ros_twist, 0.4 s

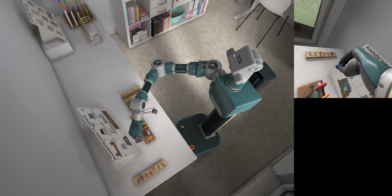R 604 43 935, 6 32 -94, 46 83 31, 0, tips 15 38 124, 23 54 125, 6 53 125, -10 41 56, -22 42 51. Base. Camera 633 310 1990, -13 -44 -89, -95 32 -1

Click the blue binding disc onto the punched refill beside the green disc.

twist: {linear: {x: -0.031, y: -0.159, z: 0.052}, angular: {x: -0.15, y: -0.22, z: 0.76}}
gripper: {position: 0.000}
thumb: {thumb_x: 0.000, thumb_y: 0.000, thumb_z: 0.000}
index: {index_x: 0.000, index_y: 0.000, index_z: 0.000}
middle: {middle_x: 0.000, middle_y: 0.000, middle_z: 0.000}
ring: {ring_x: -0.002, ring_y: 0.004, ring_z: -0.002}
little: {little_x: 0.000, little_y: 0.000, little_z: 0.000}
cmd_vel: {linear: {x: 0.000, y: 0.000}, angular: {z: 0.000}}
